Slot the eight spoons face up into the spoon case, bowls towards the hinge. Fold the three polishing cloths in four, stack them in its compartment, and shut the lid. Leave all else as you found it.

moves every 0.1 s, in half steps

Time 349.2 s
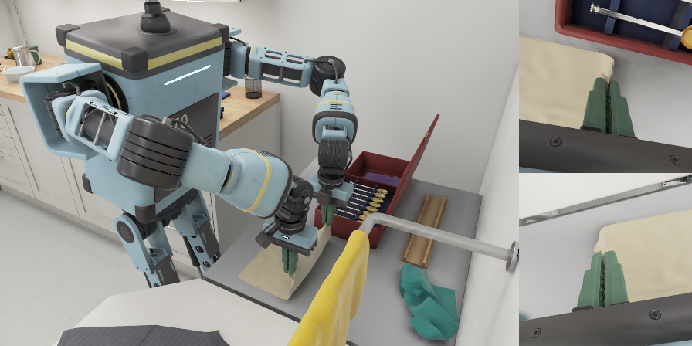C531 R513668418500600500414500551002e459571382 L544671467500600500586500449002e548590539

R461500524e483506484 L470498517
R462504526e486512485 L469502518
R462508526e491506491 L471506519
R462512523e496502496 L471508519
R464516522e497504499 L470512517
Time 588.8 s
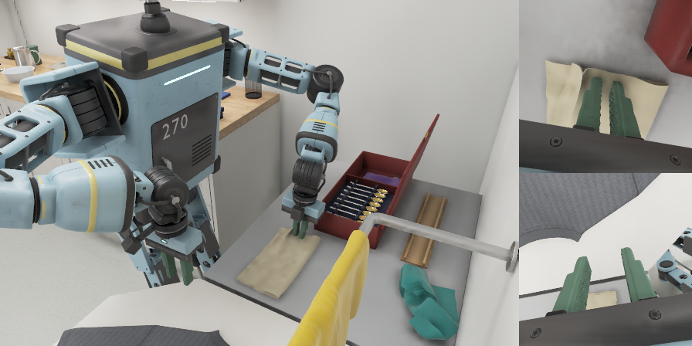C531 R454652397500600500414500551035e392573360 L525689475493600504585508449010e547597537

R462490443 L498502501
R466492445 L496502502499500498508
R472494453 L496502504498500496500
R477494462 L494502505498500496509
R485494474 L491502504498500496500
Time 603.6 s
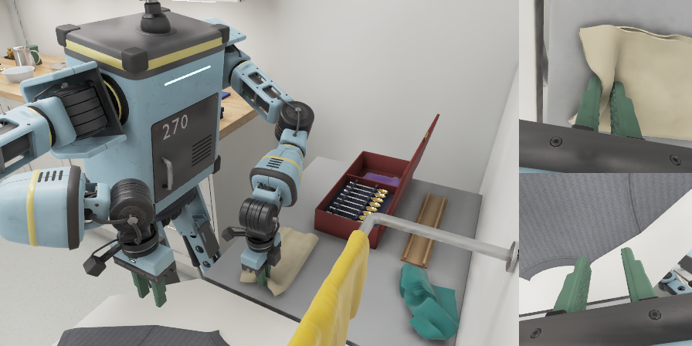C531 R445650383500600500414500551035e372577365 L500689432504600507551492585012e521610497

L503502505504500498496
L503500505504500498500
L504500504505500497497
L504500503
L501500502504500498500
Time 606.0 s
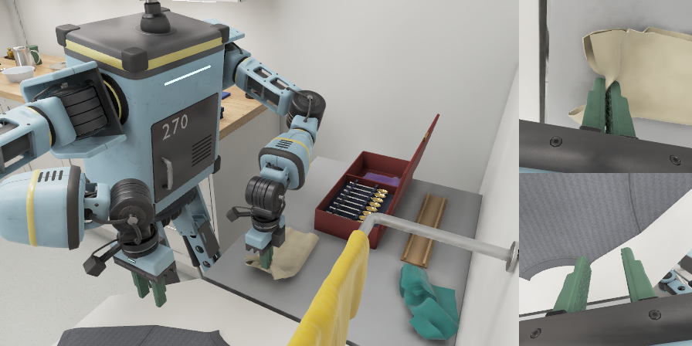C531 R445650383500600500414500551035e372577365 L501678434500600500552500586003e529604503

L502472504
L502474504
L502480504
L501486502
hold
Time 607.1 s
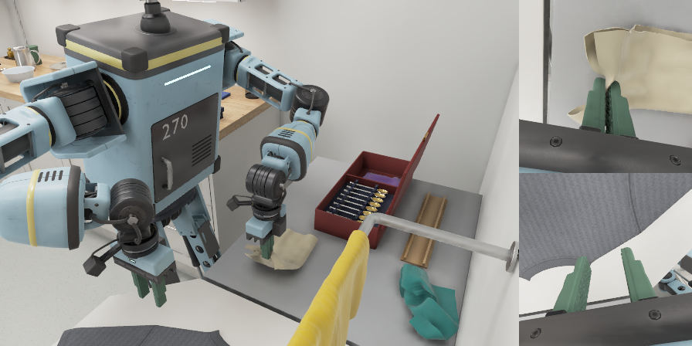C531 R445650383500600500414500551035e372577365 L502672436500600500552500586003e532601504

L504478507
L504472509e513478509
L506466513
L507460514
L507456514
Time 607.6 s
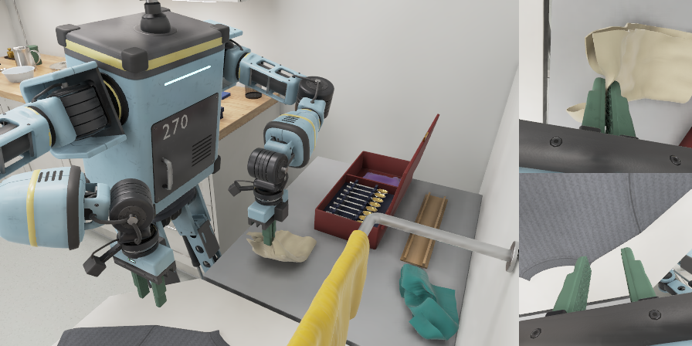C531 R445650383500600500414500551035e372577365 L503663438500600500552500586003e535596507

L508456516
L509454518
L508454521
L510454520
L511454521
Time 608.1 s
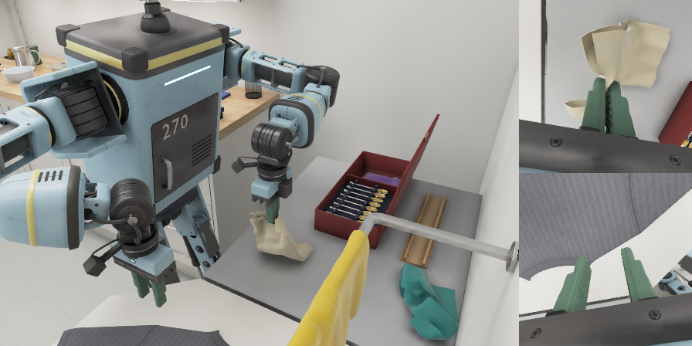C531 R445650383500600500414500551035e372577365 L506649444500600500552500586003e540589512

L511454526e516470523
L512454528e516468528
L514454529e516472528
L515454530e515474530
L515456530
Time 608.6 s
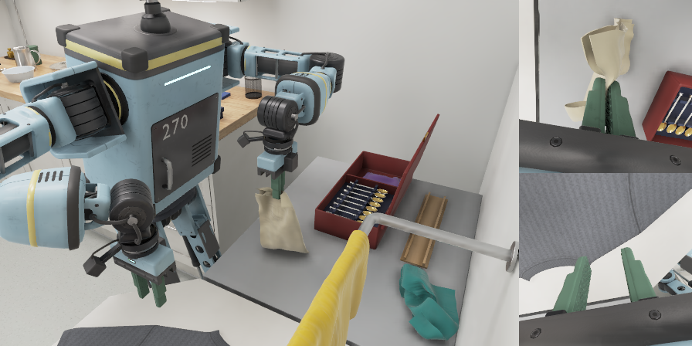C531 R445650383500600500414500551035e372577365 L509636452500600500552500586003e544581520

L513454531
L513456531
L517458534
L522460536
L526466538
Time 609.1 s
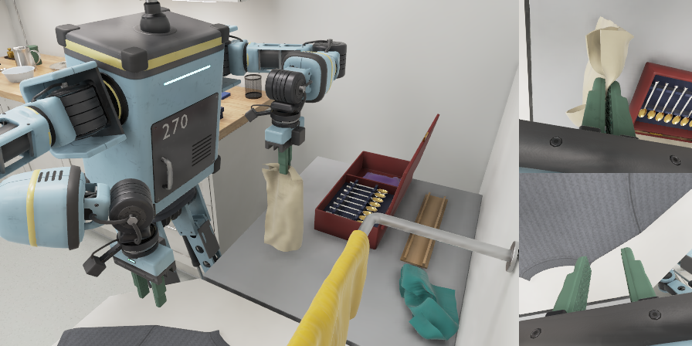C531 R445650383500600500414500551035e372577365 L514625462500600500552500586003e547575529

L528470542
L531476545
L535480547
L538482550
L538482550
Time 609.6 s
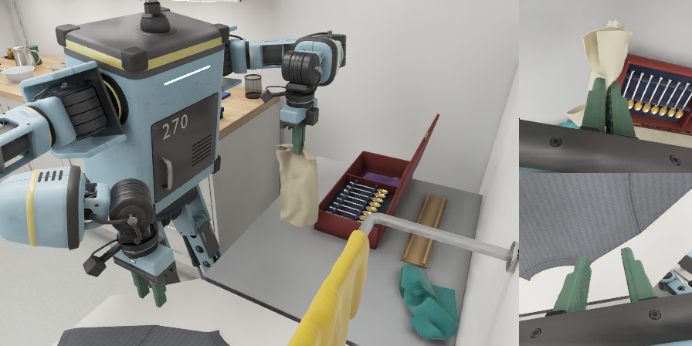C531 R445650383500600500414500551035e372577365 L524618475500600500552500586003e550573545

L540484549501498502500e502488562
L540484549
L536486545
L531488540
L526488534
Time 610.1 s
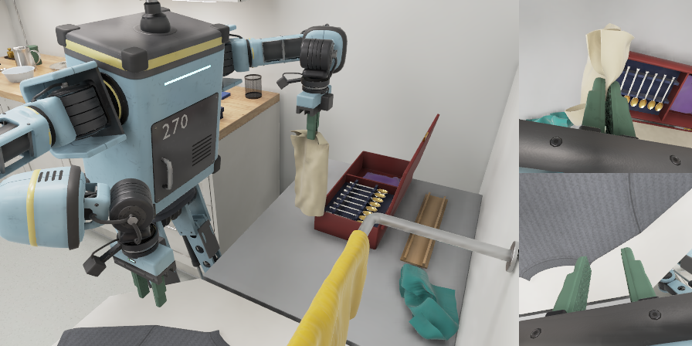C531 R445650383500600500414500551035e372577365 L534614488500600500551500586003e550571560

L520490526
L515494517
L510496511
L505498506
hold
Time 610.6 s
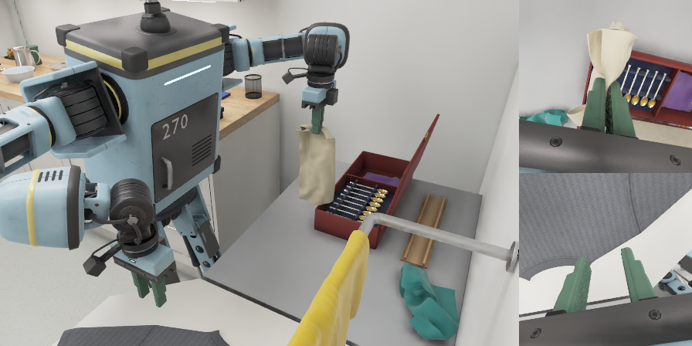C531 R445650383500600500414500551035e372577365 L537613491500600500551500586003e549571566

hold
hold
hold
hold
hold
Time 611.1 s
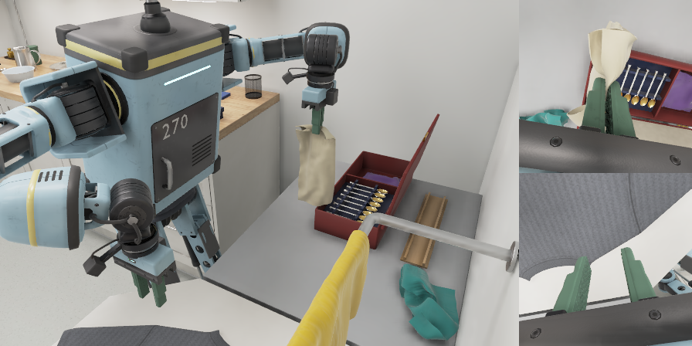C531 R445650383500600500414500551035e372577365 L537613491500600500551500586003e549571566

hold
hold
hold
hold
hold
hold
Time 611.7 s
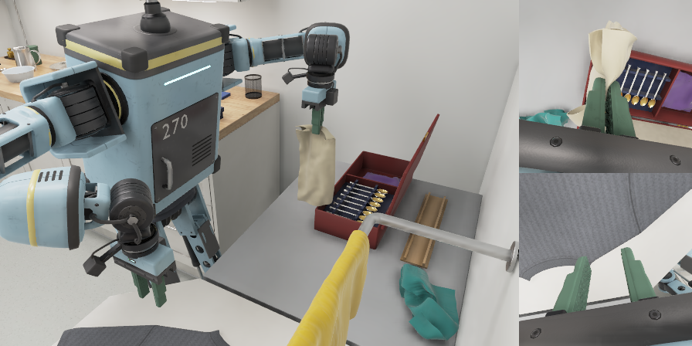C531 R445650383500600500414500551035e372577365 L537613491500600500551500586003e549571566

L504500504
L511500508
L519500515
L525500523
L533498530
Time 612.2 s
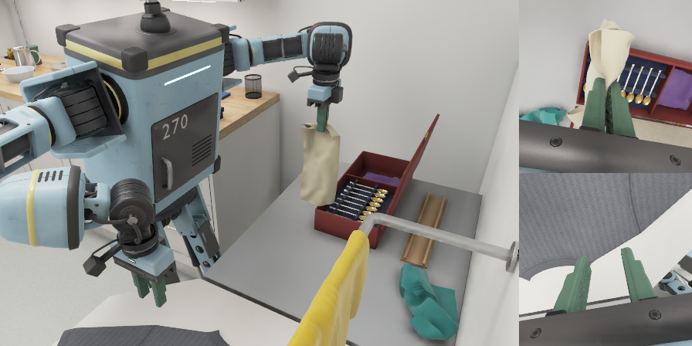C531 R445650383500600500414500551035e372577365 L540613495500600500551500586003e548572570

L540498536
L547500541
L552500546
L555498547
L554498545e486496538
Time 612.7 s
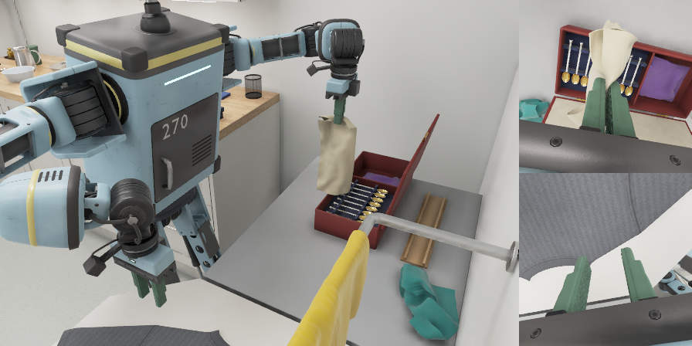C531 R445650383500600500414500551035e372577365 L553613506500600500551500586003e545573581

L554498545
L553498547
L553500547
L555500547
L554498545
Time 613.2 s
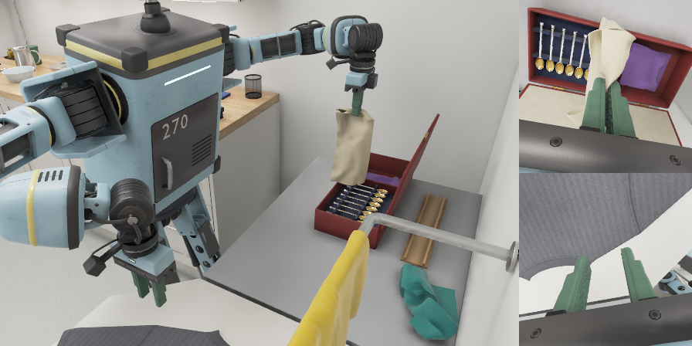C531 R445650383500600500414500551035e372577365 L570612521500600500551500586003e541573589

L552498546
L552500546
L550500547
L548500543
L548500543
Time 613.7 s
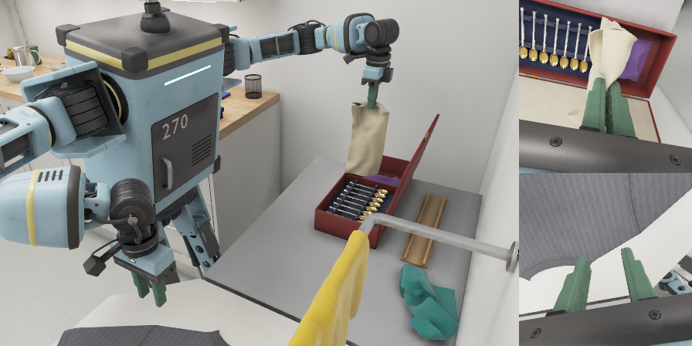C531 R445650383500600500414500551035e372577365 L582612532500600500551500586003e539574593

L548500543e495494507
L546500542
L546500542
L544502543
L546500542
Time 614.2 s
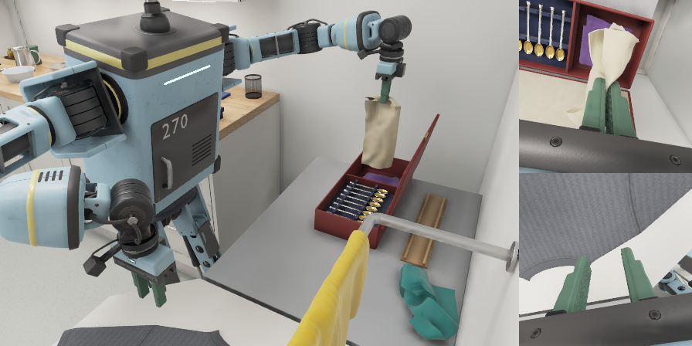C531 R445650383500600500414500551035e372577365 L596612546500600500551500586003e539573593

L546500542
L546500542
L544500543
L543502541499500498500
L539502538
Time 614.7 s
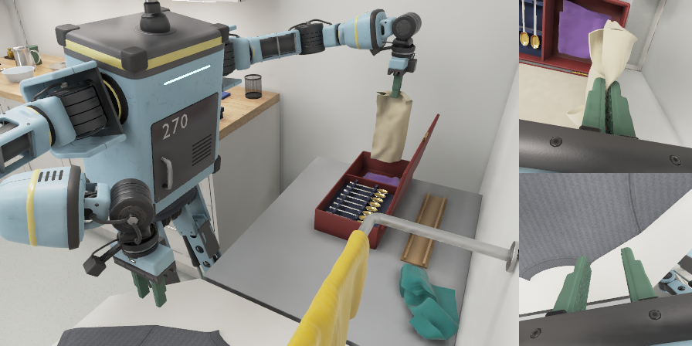C531 R445650383500600500414500551035e372577365 L608613556500600500551500586003e541573590

L536504536
L532504533
L527506531
L522508527
L518512522
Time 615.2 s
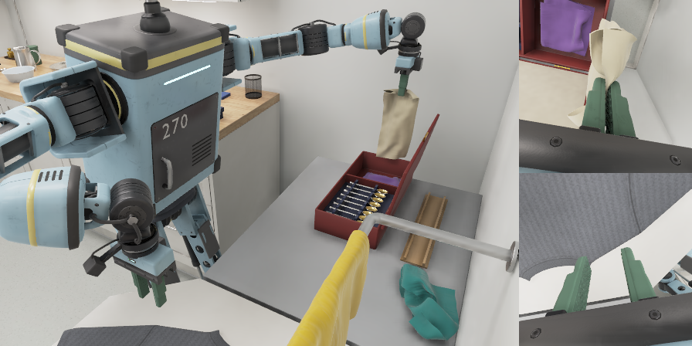C531 R445650383500600500414500551035e372577365 L616614565500600500551500586003e543573586

L514516520
L511518517
L508518512
L506520508
L503524505e501502502
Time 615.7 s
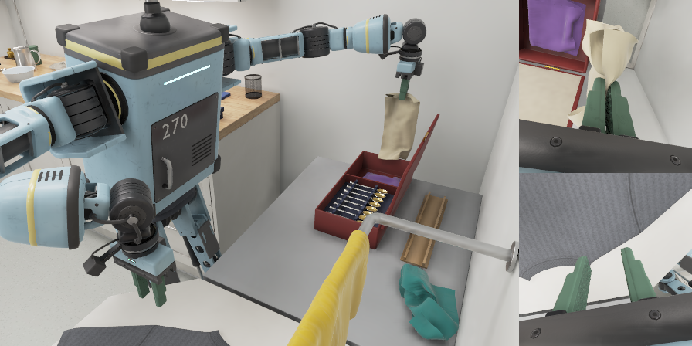C531 R445650383500600500414500551035e372577365 L619620570500600500551500586003e544575584

L501526502
L501524502
L500526500
L499526498
L496526496
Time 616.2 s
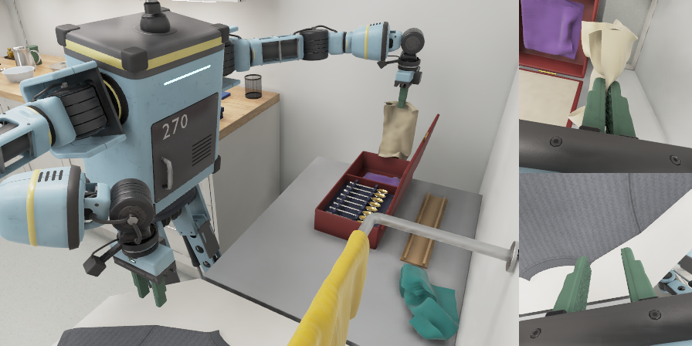C531 R445650383500600500414500551035e372577365 L618627570500600500551500586003e543577585

L494522492
L494520487
L491520487
L489520483
L488518481
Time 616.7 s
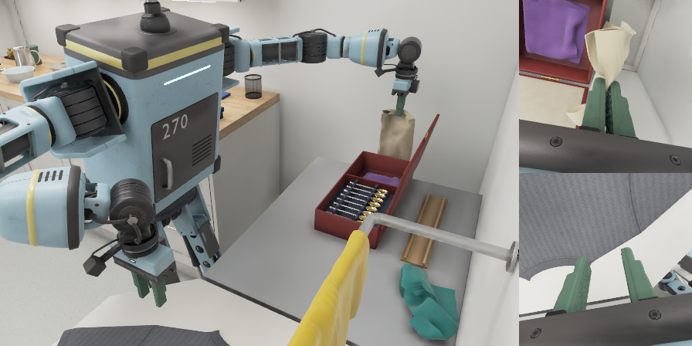C531 R445650383500600500414500551035e372577365 L616633566500600500551499586003e542579587

L487516478
L486514476
L486516476
L487516478
L487516478
